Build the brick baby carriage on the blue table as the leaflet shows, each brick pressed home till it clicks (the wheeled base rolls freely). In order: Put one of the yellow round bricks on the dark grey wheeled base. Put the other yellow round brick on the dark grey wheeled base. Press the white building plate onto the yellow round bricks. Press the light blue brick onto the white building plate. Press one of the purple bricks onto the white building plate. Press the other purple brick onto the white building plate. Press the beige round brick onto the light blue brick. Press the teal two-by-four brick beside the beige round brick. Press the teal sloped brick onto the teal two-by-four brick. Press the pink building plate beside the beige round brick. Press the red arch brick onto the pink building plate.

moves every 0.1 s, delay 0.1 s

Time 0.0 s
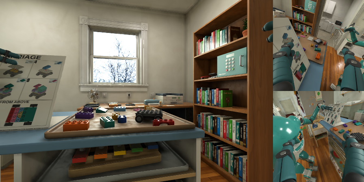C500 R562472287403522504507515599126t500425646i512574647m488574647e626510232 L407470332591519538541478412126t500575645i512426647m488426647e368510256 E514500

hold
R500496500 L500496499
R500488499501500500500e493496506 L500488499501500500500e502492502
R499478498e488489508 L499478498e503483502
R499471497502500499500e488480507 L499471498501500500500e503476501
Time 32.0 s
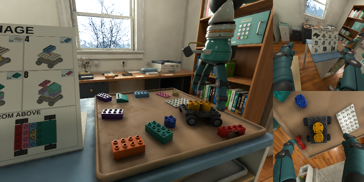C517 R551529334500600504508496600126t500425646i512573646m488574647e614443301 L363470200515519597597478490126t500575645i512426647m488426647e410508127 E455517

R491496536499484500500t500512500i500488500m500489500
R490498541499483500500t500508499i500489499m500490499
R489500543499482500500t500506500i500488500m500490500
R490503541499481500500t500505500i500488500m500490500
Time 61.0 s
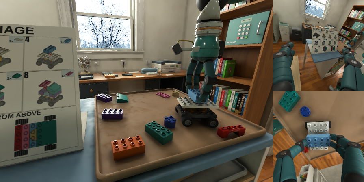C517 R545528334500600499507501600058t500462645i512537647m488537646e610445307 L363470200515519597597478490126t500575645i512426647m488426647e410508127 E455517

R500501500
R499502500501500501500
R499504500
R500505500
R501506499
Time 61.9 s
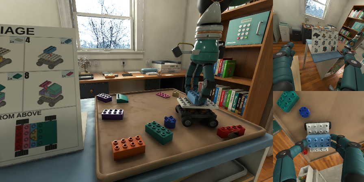C517 R544530335499600502507498600057t500463645i512537646m488537646e610445307 L363471200515519597597478490126t500575645i512426647m488426647e410508127 E455517

R501515500500500500500
R501512500
hold
hold
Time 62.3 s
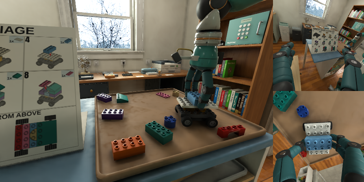C517 R544533334499600503507498600057t500463645i512537646m488537646e609446308 L363471200515519597597478490126t500575645i512426647m488426647e410508127 E455517

hold
R500502500
R500501500500501500500t500518497i500486498m500486498
R500501500t500506500i500495500m500495500
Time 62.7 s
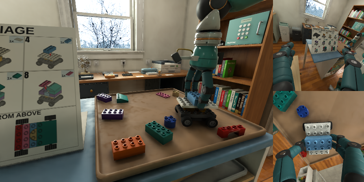C517 R544533334499600503507497600057t500462645i512537646m488537646e609446308 L363471200515519597597478490126t500575645i512426647m488426647e410508127 E455517

Rt500499500i500501500m500501500
R500501500t500498500i500502500m500502500
Rt500497500i500503500m500503500
Rt500497500i500503500m500503500
Ri500503500
hold
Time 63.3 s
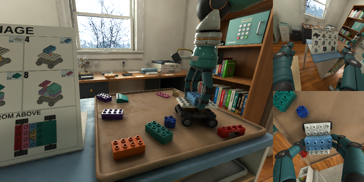C517 R544533334499600503508497600066t500458645i512541647m488541646e609446308 L363470200515519597597478490126t500575645i512426647m488426647e410508127 E455517

R500498500t500497500i500503500m500503500
R500486500
R499474500
R492473500500505500500
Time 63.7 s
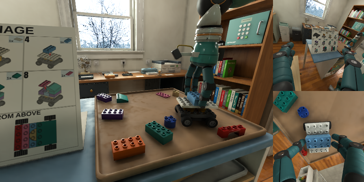C517 R544529334499600503508497600071t500455645i512543647m488543646e609445307 L363470200515519597597478490126t500575645i512426647m488426647e410508127 E455517

R483480501499512500500
R476490501499516500500
R473496502499518500500
R472500501499519500500
